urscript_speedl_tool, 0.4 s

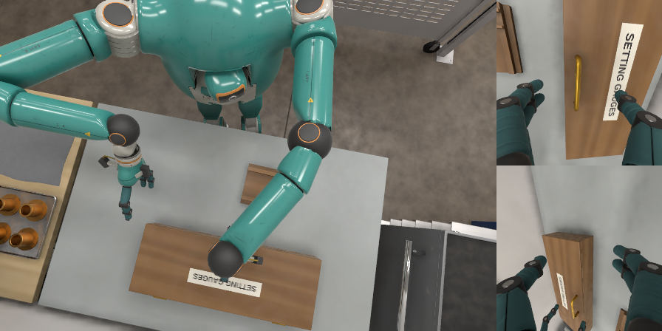R -306 778 39, -12 79 -60, 16 61 77, 101, tips 0 -59 146, 12 59 147, -12 59 147. L -47 811 -114, -2 100 -9, -20 -10 -97, 108, tips 0 63 146, 12 -61 148, -12 -62 148. Base. Camera 1804, 0 99 17, 100 0 0

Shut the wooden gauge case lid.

speedl(in_tool([0.005, 0.002, -0.012, -0.09, 0.02, -0.01]), a=5) # right
rq_move(1) # right
set_thumb([0.000, -0.012, 0.000]) # right
set_index([0.000, 0.020, -0.002]) # right
set_middle([0.000, 0.020, -0.002]) # right
speedl(in_tool([0.021, -0.025, -0.073, -0.08, 0.02, -0.02]), a=5) # left
rq_move(1) # left
set_thumb([0.000, 0.005, -0.002]) # left
set_index([0.000, -0.006, -0.001]) # left
set_middle([0.000, -0.005, -0.001]) # left
set_base([0.000, 0.000, 0.000])
